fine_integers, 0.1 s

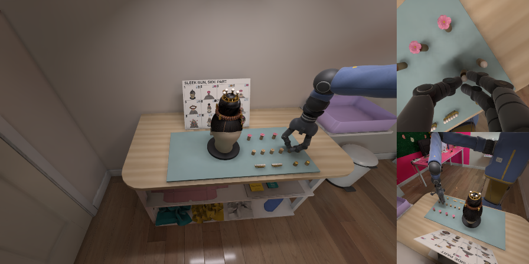R 783 -351 60, 0 1 -100, -42 -91 -1, 1, tips 0 -12 176, 15 16 179, -15 6 176. Base. Camera 139 10 657, 73 15 -66, 20 -98 -1
78251,-35082,6018,-30635,6700,-4,87,0,-1227,17603,1517,1585,17866,-1517,635,17626,0,0,0

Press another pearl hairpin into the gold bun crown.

78230,-35042,6084,-30629,6699,-6,0,0,-700,17387,1517,634,17555,-1517,489,17549,0,14,0
